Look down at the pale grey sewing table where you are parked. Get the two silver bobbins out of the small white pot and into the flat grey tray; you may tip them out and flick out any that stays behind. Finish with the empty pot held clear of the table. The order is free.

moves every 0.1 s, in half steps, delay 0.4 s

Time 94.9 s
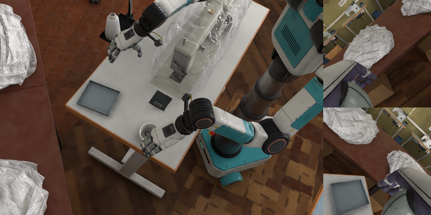C562 R501777449500600500405500469093t515490622i521603619m504605623r487605619l472601598e576744520 L534771359500600500595500531093t515510622i521397619m504395623r487394619l472399598e630762365

hold
Lt500502500i500498499m500499500
Lt500509498i500490495m500494497r500497499l500499500
Lt498518493i500480488m500485491r500491495l499494496
Lt500522487i500475482m500478485r500480487l499489492
Lt502519485i500484485m500480484r500480485l498483485
Lt500511489m500489490r500485487l498485484
Lt500505494i500497496m500494493r500494494
Lt499501498m500497497r500495495
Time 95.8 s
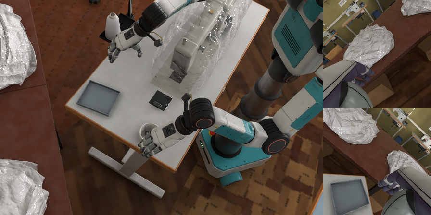C562 R501777449500600500405500469093t515490622i521603619m504605623r487605619l472601598e576744520 L534771359500600500595500531093t514522619i521383612m504385618r487389617l471395596e630762365

Lt500500499i499500500m501500500r500499499
R506488497 L503498503509500503500i500501500m500500501
R513470493 L503500508521500506500t500494505i500504503m500502501
R517452488 L505500513529500510500t500499501i500502502m500502502r500501501
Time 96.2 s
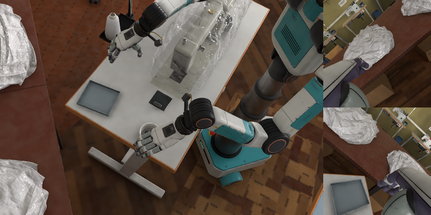C562 R501777449500600500405500469093t515490622i521603619m504605623r487605619l472601598e576744520 L534771359500600500595500531093t515537606i521370600m504369604r487371603l469379580e630762365

R522440485 L506500520533500512500t500496503
R525432482 L506502522533500512500t500488507i500506504m500505503
R526430481 L506502522531500510500t500501499i501500500m499500500
R526430481 L508502521531500510500i500499499m500499499e519514509
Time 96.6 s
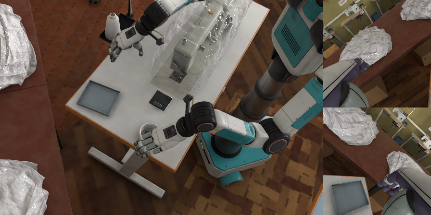C562 R503773448500600500405500469093t515490622i521603619m504605623r487605619l472601598e575744520 L534771361497599511595500531093t515535607i521372601m504370604r487370602l469378579e631763366

R528432482 L506502522531500510500i500497498m500498499e524512498
R526432481 L506502522531502510500e525512499
R525432482 L506502522531502510500
R525432482 L506504522531500510500e522514515
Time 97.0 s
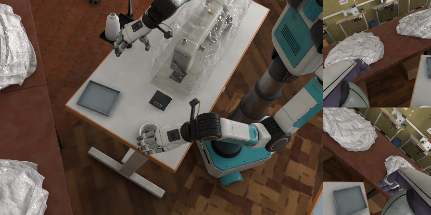C562 R508758444500600500405500469093t515490622i521603619m504605623r487605619l472601598e572741518 L535772366489593535595500531093t515530610i521375603m504373606r487371602l469378579e634766370

R525432482 L505504524533500512500e528512505
R524438484 L506504520533500512500e526512505
R521450487 L506504514531500510500e523510505
R513468493 L503502511523500508500e516506501
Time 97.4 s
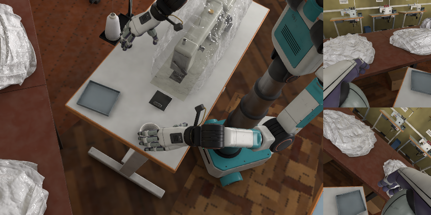C562 R514743440500600500405500469093t515490622i521603619m504605623r487605619l472602598e568736514 L536772372483581556595500530093t515535607i521373602m504371606r487371602l469378579e639769371

hold
hold
R500500500
hold
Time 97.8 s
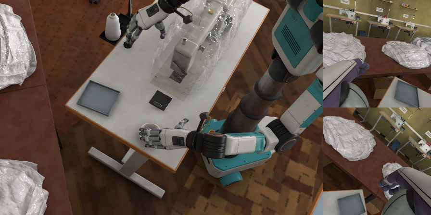C562 R519730437500600500405500469093t515490622i521603619m504605623r487605619l472602598e564730509 L537772377477563574595500530093t515535607i521373602m504371606r487371602l469378579e644771372

hold
L500498503
hold
L501498501
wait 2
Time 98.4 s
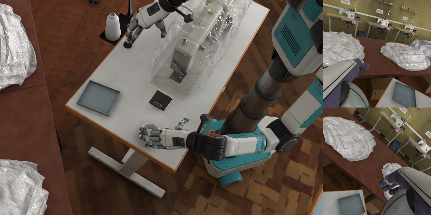C562 R519730437500600500405500469093t515490622i521603619m504605623r487605619l472602598e563729508 L537772377476562575595500530093t515535607i521373602m504371606r487371602l469378579e645772372

hold
L500502500
Re497500500 L500508500e504506493
Re494504497 L501512501e505512489
R501496501e493506496 L503516500e505516489
R503494500e493508493 L503518500e504520490
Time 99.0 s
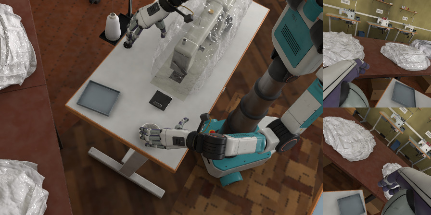C562 R519730437500600500405500469093t515490622i521603619m504605623r487605619l472602598e563729508 L537772377476562575595500530093t515535607i521373602m504371606r487371602l469378579e645772372

Re491510492 L501524501e503524491
Re490512490 L499528501e503528491
Re490514490 L497532500e501530490
R503496500e488514489 L500534500e501534490
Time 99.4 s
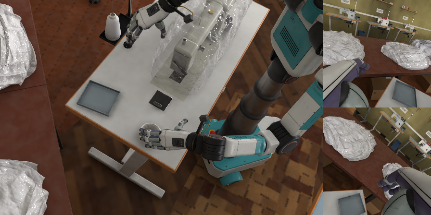C562 R519730436500600500405500469093t515490622i521603619m504605623r487605619l472602598e563730508 L538775377476562575595500530093t515535607i521373602m504371606r487371602l469378579e646774370

Re487514488 L501536499e503538491
Re487516488 L501540501e503540491
Re488516486 L503540500e505540491
Re488516486 L501540499e505538491
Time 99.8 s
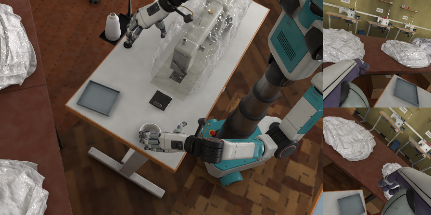C562 R519730437500600500405500469093t515490622i521603619m504605623r487605619l472602598e560733506 L537781377477562575595500530093t515535607i521373602m504371606r487371602l469378579e647780368

Re488512489 L501542499e503538491
Re487508496 L500542500e504540493
Re487500502 L501542501e503540491
Re489498506 L501540501e503540491
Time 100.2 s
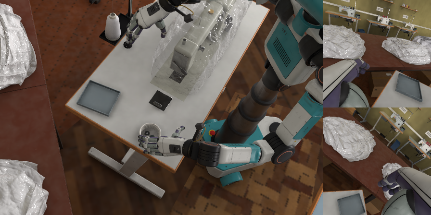C562 R519729437500600500405500469093t515490622i521603619m504605623r487605619l472602598e558737503 L537790378477562575596500530093t515535607i521373602m504371606r487371602l469378579e648789366

Re489498506 L500538500e503540491
R500500500e490500505 L500534500e500538492
Re492500503 L500532500e501538490
Re493500502 L500528500e501532490
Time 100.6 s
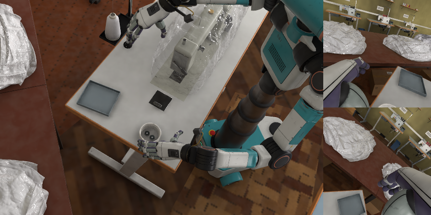C562 R519729436500600500405500469093t515490622i521603619m504605623r487605619l472602598e555738502 L537800377477562575595500530093t515535607i521373602m504371606r487371602l469378579e648798364

R501500501e494500503 L501524501e503526491
Re497500503 L501520501e503520491
Re497502500 L503518500e501516493
L501514499e501512493
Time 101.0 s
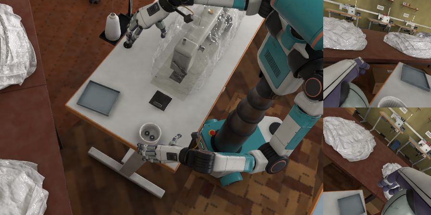C562 R519730436500600500405500469093t515490622i521603619m504605623r487605619l472602598e552738503 L537809377476562575595500530093t515535607i521373602m504371606r487371602l469378579e649806362

L500508500e501506493
R500500500 Le501500493
hold
hold
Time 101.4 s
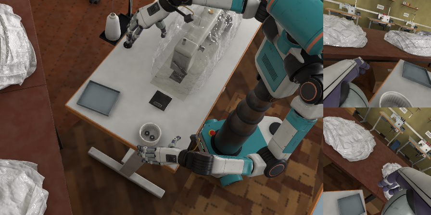C562 R519730437500600500405500469093t515490622i521603619m504605623r487605619l472602598e551738503 L538813377476562575595500530093t515535607i521373602m504371606r487371602l469378579e649811360

L492526523501500499500t500497501i500502502m500503502r500503503l501502503
L482550546t500493504i500506505m500506505r500507506l502505506
L476556557t500492508i500509508m500509508r500510508l502508509
L476550557t500489508i500511509m500511509r500511508l502509509
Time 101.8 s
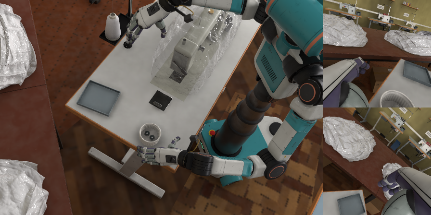C562 R519730437500600500405500469093t515490622i521603619m504605623r487605619l472602598e551738503 L537814377476562575595500530093t515535607i521373602m504371606r487371602l469378579e649812359

L483536547t500489507i500511508m500511508r500511508l501509509
L487520534t500489505i500511507m500511507r500511507l501509508
L492510520i500511507m500511507r500511507l500509507
L496504510i500511506m500511505r500511504l500509506
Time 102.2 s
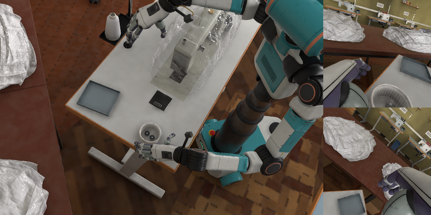C562 R519730436500600500405500469093t515490622i521603619m504605623r487605619l472602598e551738503 L535821384477562575595499530093t515531609i521376605m504375609r487375606l470381583e648814365

L500500503t500497501i500511505m500511503r500511502l500509505
Lt500495503i500503501m500511501r500511501l501508505
Lt500492502i500498499m500511500r500511500
Lt500491502m500511500r500511500
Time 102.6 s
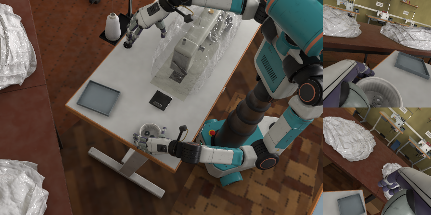C562 R519730436500600500405500469093t515490622i521603619m504605623r487605619l472602598e551738503 L531829394477562575595499530093t515516620i521391616m504390620r487390617l472394595e646816370

Lt500490500m500511500r500511500l500504502
Lt500495500m500499500r500504500l500506502
Lt500494502i500507502m500502500r500497500l500501501
Lt500483503i500513504m500506500
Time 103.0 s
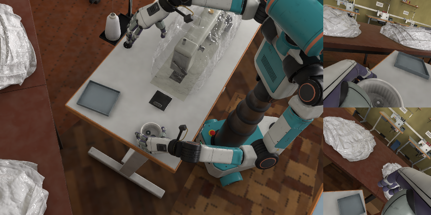C562 R519730436500600500405500469093t515490622i521603619m504605623r487605619l472602598e551738503 L531829394477562575595500530093t515512621i521398620m504402623r488402619l472403601e646816370

Lt500473502i499517504m500511500r500498500
Lt501473501r500502500
Lt501471500i499516503m500515499r500505501l500502501
Ll500503501
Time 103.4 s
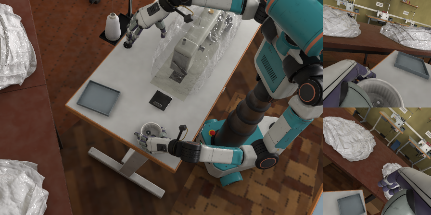C562 R519730436500600500405500469093t515490622i521603619m504605623r487605619l472602598e551738503 L531829394477562575595500530088t515505622i521396619m504407623r487408619l472409603e646816370

hold
Lr500503500
hold
L501492499
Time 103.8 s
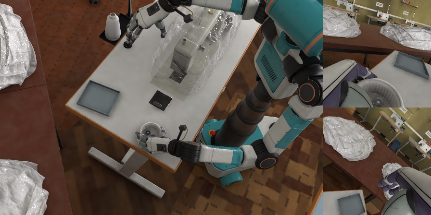C562 R519730437500600500405500469093t515490622i521603619m504605623r487605619l472602598e551738503 L531829394477562575595500530083t515503623i521401620m504407623r487407619l472407603e646816370

L500484500499502501500
L493466504487506507500
L483454512475510512500
L471448522471514514500
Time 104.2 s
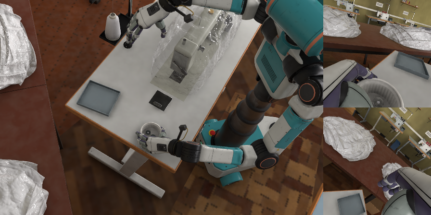C562 R519730437500600500405500469093t515490622i521603619m504605623r487605619l472602598e551738503 L531829394477562575595500530083t515503623i521401621m504408623r487408620l472409603e646816370

L460452531469514515500t500471500i499512502r500504500
L447460538469514515500
L438472543469514515500
L431482547469514515500e431468509
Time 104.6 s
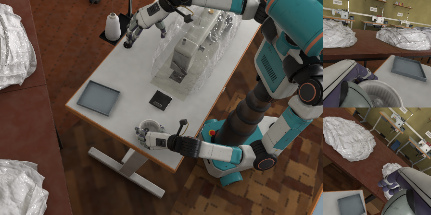C562 R519730436500600500405500469093t515490622i521603619m504605623r487605619l472602598e551738503 L529823395476568570596507525082t515503623i521403621m503408623r487409620l472409603e643815369

L427490552469512515500e431460501
L424494555469512515500e426448494
L422496553469512515500e423438494
L424496552469512515500e427442516
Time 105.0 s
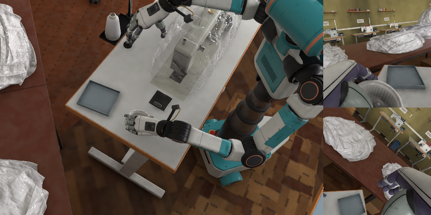C562 R519730436500600500405500469093t515490622i521603619m504605623r487605619l472602598e551738503 L516815404475581553597525509082t515503623i521404621m503408623r487410620l472409603e630810369

L427498552469514515500
L431500550469514515500
L436500544469512515500
L446502540469512515500t499471500i499511502m502514499
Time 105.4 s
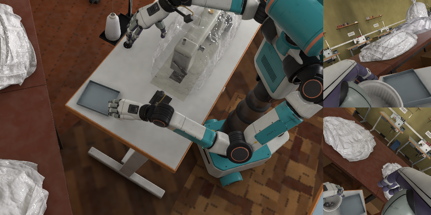C562 R518730436500600500405500469093t515490622i521603619m504605623r487605619l472602598e551738503 L498814415469588536593535492082t515503623i521404621m503408623r487410619l472409603e614798369

L457502534468514517500e461458535
L471504525471514516500e471460516
L482504516472512515500e479466505
L493500507483506509500e489480500
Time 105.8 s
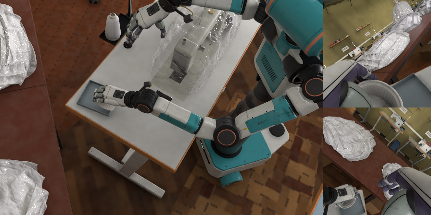C562 R518730437500600500405500469093t515490622i521603619m504605623r487605619l472602598e551738503 L484815424463591520588541475082t515503623i521404621m503408623r487410619l472409603e599787380

L499498501494502503500
L500500500
hold
L502496504499500501500t498471500i499511502
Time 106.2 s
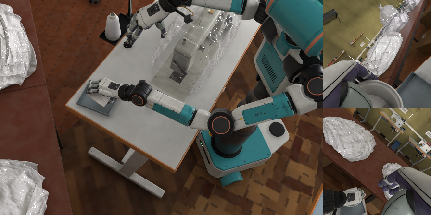C562 R519730436500600500405500469093t515490622i521603619m504605623r487605619l472602598e551738503 L477816430453588502579543456082t515503623i521403621m503408623r487410619l472409603e593778385

L499502507486506506500e494490500
L496508513475510512500e489480500
L496508510469512515500e489478500
L497510509469514515500e490482505
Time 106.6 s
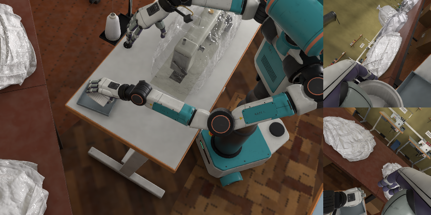C562 R518730437500600500405500469093t515490622i521603619m504605623r487605619l472602598e551738503 L476816430452588502578543455082t515503623i521403621m503408623r487410619l472409603e592777385

L497512509469514515500e492484509
L497514509468514514500e493490513
L497510509468512514500e496500513
L497506509469512515500e499504513
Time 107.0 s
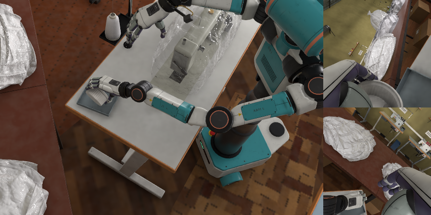C562 R518730437500600500405500469093t515490622i521603619m504605623r487605619l472602598e551738503 L475818432444582490570540441082t515503623i521403621m504408623r487410619l472409603e590774385

L497504506471514514500e500506514
L497504506471514514500
L499506507469514515500
L500506508469514515500
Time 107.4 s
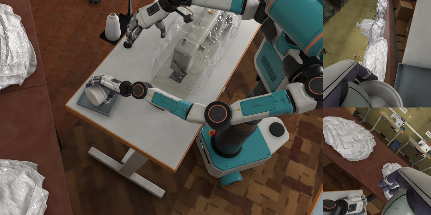C562 R518730436500600500405500469093t515490622i521603619m504605623r487605619l472602598e551739503 L474820433433571477559531426082t515503623i521403621m504408623r487410619l472409603e589772388

L502504504469512515500
L504504501468512514500
L507500501468514514500
L507494501469514515500
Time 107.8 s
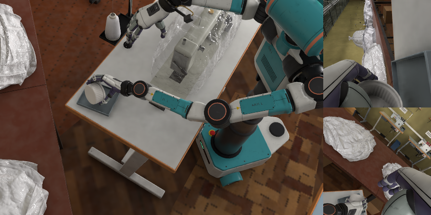C562 R518730436500600500405500469093t515490622i521603619m504605623r487605619l472602598e551738503 L473822434423557470547519414082t515503623i521403621m504408623r487410619l472409603e590774391

L510492498469512515500
L510490498471512514500
L506494500483508509500
L503496500
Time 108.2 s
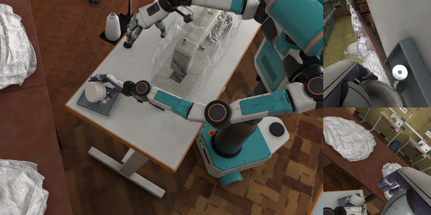C562 R518730437500600500405500469093t515490622i521603619m504605623r487605619l472602598e551738503 L473822435414540467537502407082t515503623i521403621m504408623r487410619l472409603e591776391

hold
Lt498471500i498510502m502514499r500504500
L500496500501500499500
L500486500514494494500
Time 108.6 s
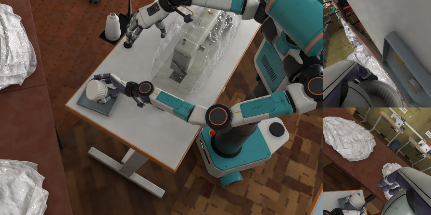C562 R518730436500600500405500469093t515490622i521603619m504605623r487605619l472602598e551738503 L474820434409527468530489405082t515503623i521403621m504408623r487410619l472409603e592778388

L501476499527488489500
L503472497531486488500r500503500
L504474496532486486500
L506476497532486486500e495484482
L507474496531486488500e497488483
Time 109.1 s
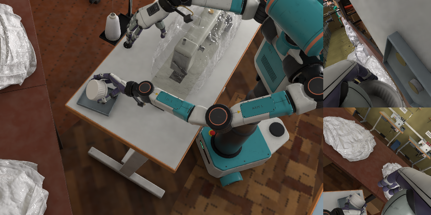C562 R518730437500600500405500469093t515490622i521603619m504605623r487605619l472602598e551738503 L474820434410528468531490405082t515503623i521403621m504408623r487410619l472409603e591777387

L508476494531486488500e501494482
L507480490531486488500e504496481
L508480488531486488500e504498481
L510478490532484489500e505500480
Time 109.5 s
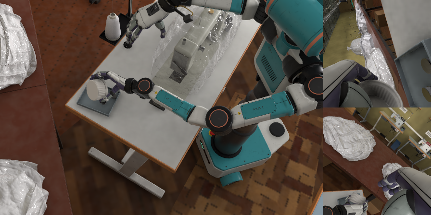C562 R519730437500600500405500469093t515490622i521603619m504605623r487605619l472602598e551739503 L475814434418547468542511410082t515503623i521403621m504408623r487410619l472409603e590774384

L511480491531486488500e507502481
L512482490532486486500e508504483
R503498503 L512484490532486486500
L514484491531486488500
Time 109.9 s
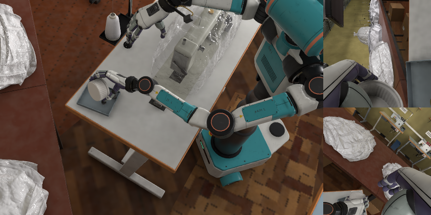C562 R518730436500600500405500469093t515490622i521603619m504605623r487605619l472602598e551738503 L477810432427563472554527420082t515503623i521403621m504408623r487410619l472409603e591773380

L514484488531486488500i498509502m502514499
L514486485531486488500
L512486487531486488500
L512488487531486488500
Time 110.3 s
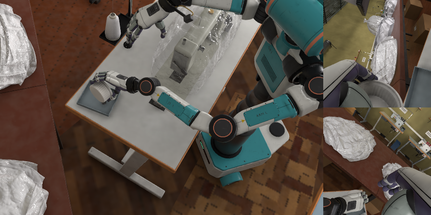C562 R519730436500600500405500469093t515490622i521603619m504605623r487605619l472602598e551738503 L480807430437576482566539435082t515503623i521403621m504408623r487410619l472409603e592773376

L514488485531486488500
L515490487531486488500
L515490487531486488500
L515490487531486488500
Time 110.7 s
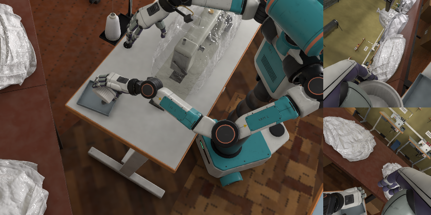C562 R519730437500600500405500469093t515490622i521603619m504605623r487605619l472602598e551738503 L483805428446584493575545451082t514503623i521403621m504408623r487410619l472409603e595776372

L514492485531486488500
L512492487531486488500
L512494487532486486500
L514494488532486486500
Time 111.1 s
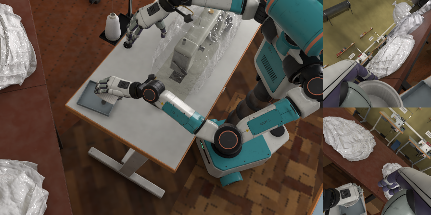C562 R519730437500600500405500469093t515490622i521603619m504605623r487605619l472602598e551738503 L486803425455589511585546474082t514503623i521403621m504408623r487410619l472409603e598779369

L514496488531486488500e512512490
L511496488531486488500
L510494490531486488500
L510498490531486488500t500472500i498508502r500503501
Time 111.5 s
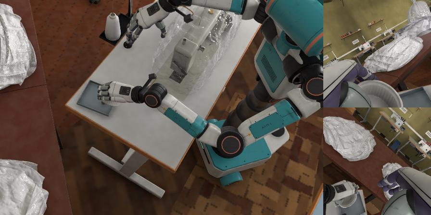C562 R519730437500600500405500469093t515490622i521603619m504605623r487605619l472602598e551738503 L489802423463588529591540494082t514503623i521403621m504408623r487410619l472409603e601782367

L510498490531486488500
L508500491532486486500r500505501
L507498493531486488500
L505500494531486488500r500503500
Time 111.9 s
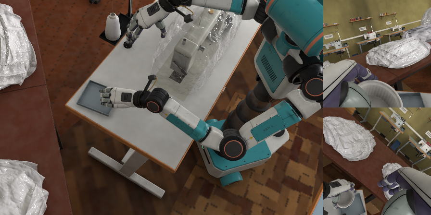C562 R519730437500600500405500469093t515490622i521603619m504605623r487605619l472602598e551739503 L492801421467583546595530513082t514503623i521403621m504408623r487410619l472409603e603785366

L504500496531486488500
R503498500 L506500497529486489500
L503498500518492492500
L499498501
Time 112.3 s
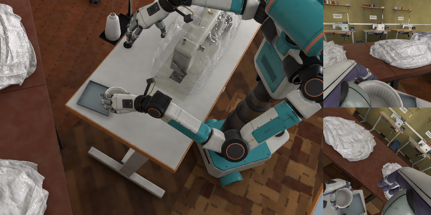C562 R518730437500600500405500469093t515490622i521603619m504605623r487605619l472602598e551738503 L493801419470573561594515529082t514503623i521403621m504408623r487410620l472409603e606789367

hold
L501498501
Lt501472500i498507502r500504500
hold
